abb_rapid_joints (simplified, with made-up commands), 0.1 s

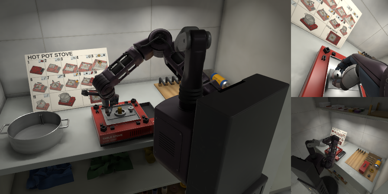R joints 127 -2 -123 100 96 -80 134, 471 38 92, 1 0 -100, 74 -68 0, 20, tips 12 22 105, 20 55 105, 5 54 105, -8 36 48, -18 35 43. Torso joints 537. Base. Camera -339 466 643, 69 -54 -47, -62 -79 1
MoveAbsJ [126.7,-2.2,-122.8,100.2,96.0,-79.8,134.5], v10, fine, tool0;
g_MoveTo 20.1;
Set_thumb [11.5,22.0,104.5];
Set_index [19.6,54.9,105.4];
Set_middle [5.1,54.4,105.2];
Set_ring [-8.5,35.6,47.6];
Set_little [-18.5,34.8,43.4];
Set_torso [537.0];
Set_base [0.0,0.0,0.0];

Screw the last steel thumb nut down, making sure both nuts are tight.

MoveAbsJ [126.5,-2.3,-122.7,99.7,96.3,-80.0,134.2], v20, fine, tool0;
g_MoveTo 17.8;
Set_thumb [12.1,22.4,104.5];
Set_index [19.3,54.6,105.3];
Set_middle [5.1,54.5,105.2];
Set_ring [-8.5,35.7,48.6];
Set_little [-18.7,34.2,44.4];
Set_base [0.1,0.0,0.0];
